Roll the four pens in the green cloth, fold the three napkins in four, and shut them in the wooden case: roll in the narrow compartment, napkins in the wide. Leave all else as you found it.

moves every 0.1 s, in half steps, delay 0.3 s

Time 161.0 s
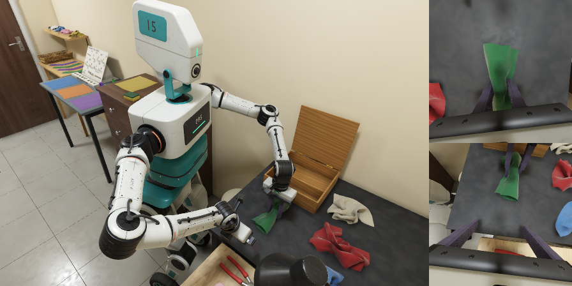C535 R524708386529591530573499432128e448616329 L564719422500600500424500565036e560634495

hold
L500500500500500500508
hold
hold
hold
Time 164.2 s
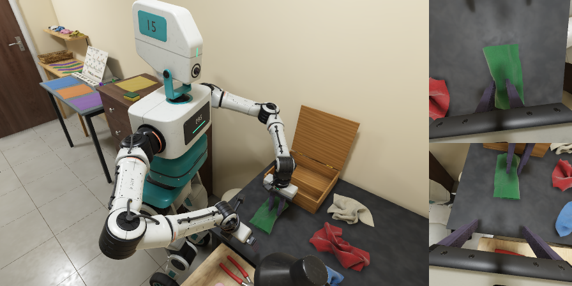C535 R524708386529591530573499432128e448616329 L564714422500600500424500565029e561632496

L498494502500502500530
L496496504
L494498503500500500517
L496498504
L496500504
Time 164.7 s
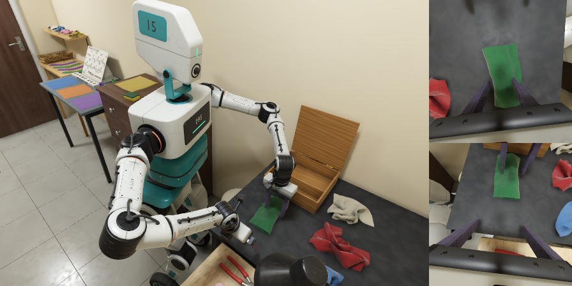C535 R524708386529591530573499432128e448616329 L563713422500600500425500566065e561631496

L498506502
L500512502
L500518500
L500522500
L500522500
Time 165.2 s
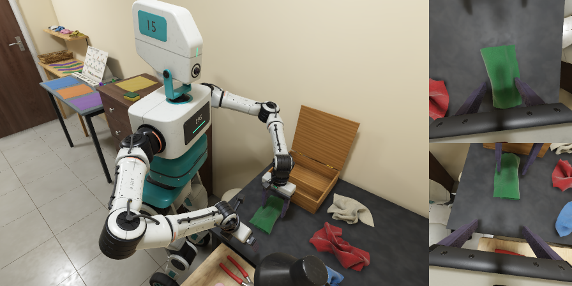C535 R524708386529591530573499432128e448616329 L562713423500600500424500565082e561631497

L500520500
L500512500
hold
hold
L500500500500500500497
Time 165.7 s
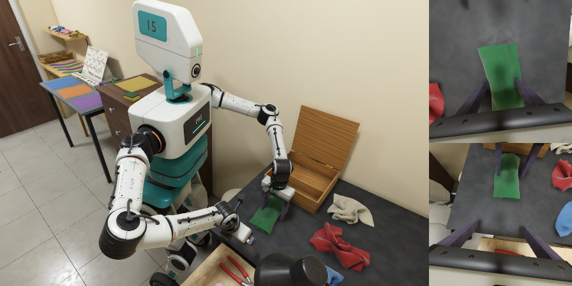C535 R524708386529591530573499432128e448616329 L562719423500600500424500565082e560634496

L500500500500500500496
hold
L500500500500500500497
hold
L500500500500500500497
hold
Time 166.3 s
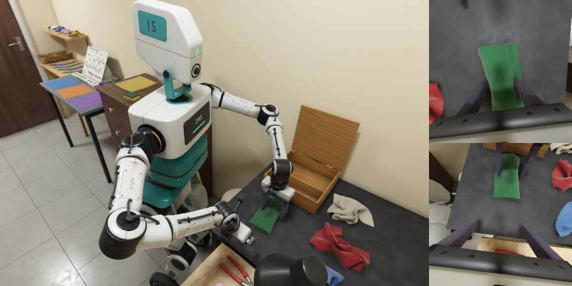C535 R524708386529591530573499432128e448616329 L562719423500600500424500565075e560634496

L500500500500500500497
hold
L500500500500500500497
hold
L500500500500500500497
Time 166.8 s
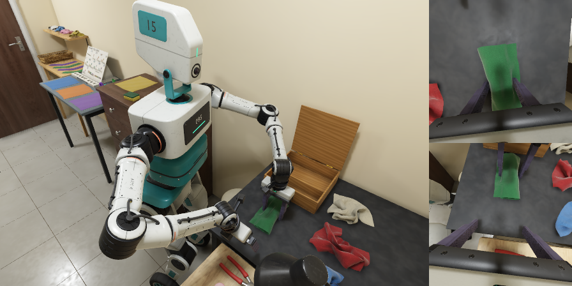C535 R524708386529591530573499432128e448616329 L562719423500600500424500565069e560634496

hold
L500500500500500500497
hold
L500500500500500500497
hold
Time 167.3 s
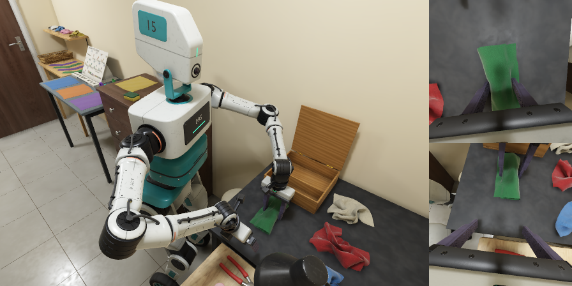C535 R524708386529591530573499432128e448616329 L562719423500600500424500565060e560634496

L500500500500500500497
hold
hold
L500500500500500500497
hold
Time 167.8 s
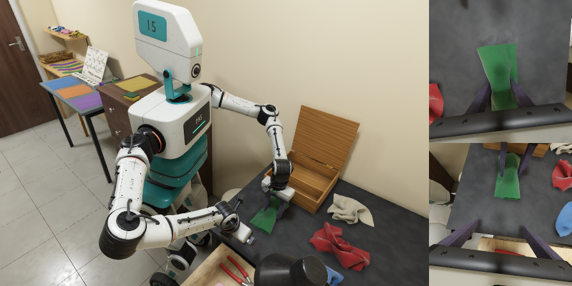C535 R524708386529591530573499432128e448616329 L562719423500600500424500565055e560634496

L500500500500500500497
hold
L500500500500500500497
hold
hold
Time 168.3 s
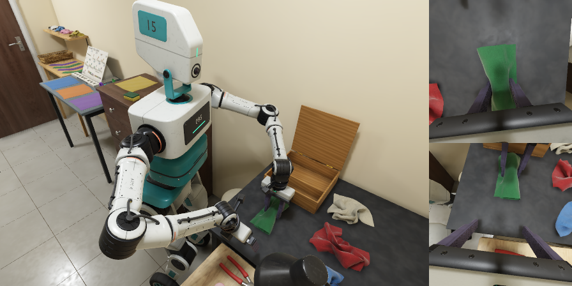C535 R524708386529591530573499432128e448616329 L562719423500600500424500565049e560634496

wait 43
L500500500500500500497
L500500500500500500508
hold
hold
L500500500500500500508
hold
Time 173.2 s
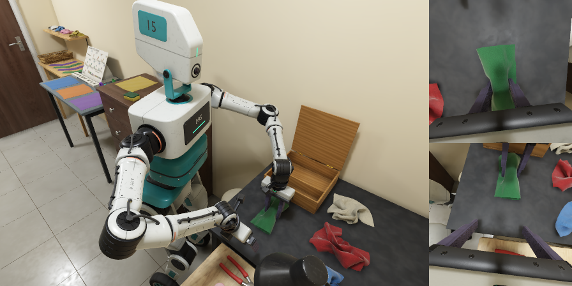C535 R524708386529591530573499432128e448616329 L562719423500600500424500565046e560634496

hold
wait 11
L500498500
L500494500
L500490500
L500486500
